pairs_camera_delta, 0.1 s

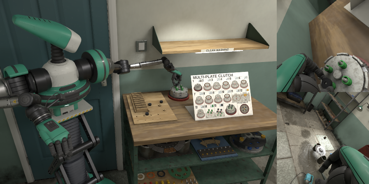R -251 217 741, 11 93 36, 80 14 -58, 5, tips 15 32 125, 16 61 126, 7 43 74, -10 40 66, -21 39 59. L 303 -66 1710, -1 89 45, -95 13 -28, 8, tips 22 -29 124, 15 -61 126, 6 -44 71, -10 -40 62, -21 -39 56. Base. Camera 801, 0 -90 -44

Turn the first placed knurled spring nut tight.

R: position x=+0 y=+1 z=+0 grip=+1 thumb thumb_x=+0 thumb_y=+0 thumb_z=+0 index index_x=+1 index_y=+0 index_z=+0 middle middle_x=+0 middle_y=+0 middle_z=+0 ring ring_x=+0 ring_y=+0 ring_z=+0 little little_x=+0 little_y=+0 little_z=+0 | L: position x=+1 y=+0 z=-1 rotation rx=+0.1 ry=+14.4 rz=+7.1 grip=-8 thumb thumb_x=-7 thumb_y=-24 thumb_z=-9 index index_x=+5 index_y=+27 index_z=-12 middle middle_x=+0 middle_y=+0 middle_z=-3 ring ring_x=+0 ring_y=+0 ring_z=-2 little little_x=+0 little_y=+0 little_z=-2 | base forward=+0 left=+0 turn_left=+0.0
